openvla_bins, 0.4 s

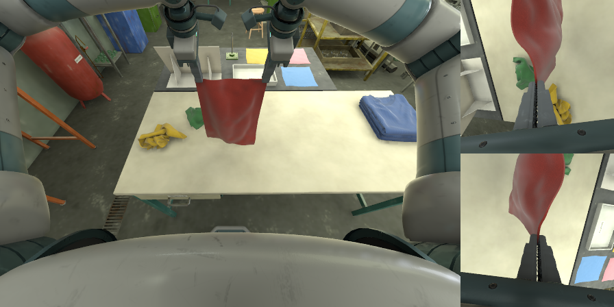R 121 -258 519, 0 20 98, 0 -98 20, 3. L -106 -257 517, 0 20 98, 1 98 -20, 3. Base. Head 0 58. Camera 1557, 0 -53 -85

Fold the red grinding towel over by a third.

155 85 99 151 128 128 10 153 85 99 151 128 129 8 128 128 128 128 128
